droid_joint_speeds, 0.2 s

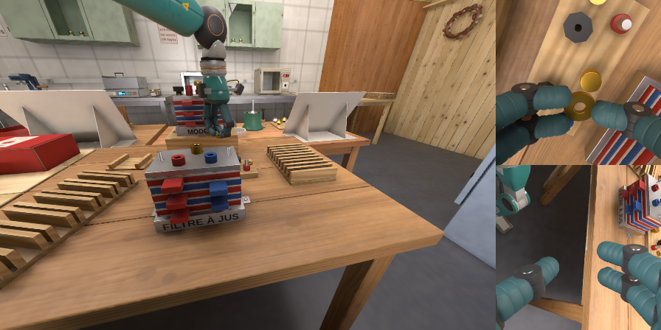R joints 33 51 21 125 -61 110 -173, 296 -223 281, -10 73 -68, 55 61 57, 30, tips 0 -24 145, 12 23 147, -12 23 146. L joints 101 66 -100 80 -74 70 -86, 545 318 120, 1 -1 -100, -45 -89 0, 14, tips 0 18 130, 12 -13 131, -12 -13 131. Torso joints 473. Base. Head 28 27. Camera 189 43 254, 79 42 -45, 47 -88 0

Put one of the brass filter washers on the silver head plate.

[0.00, 0.00, 0.00, 0.00, 0.00, 0.00, 0.00, 0.76, 0.000, 0.000, 0.000, 0.000, 0.000, 0.000, 0.000, 0.000, 0.000, 0.33, 0.31, 0.05, 0.77, -0.05, 0.18, 0.53, 1.00, 0.000, 0.000, 0.000, 0.000, 0.000, 0.000, 0.000, 0.000, 0.000, -0.001, 0.000, 0.000, 0.00, 0.00, 0.00]
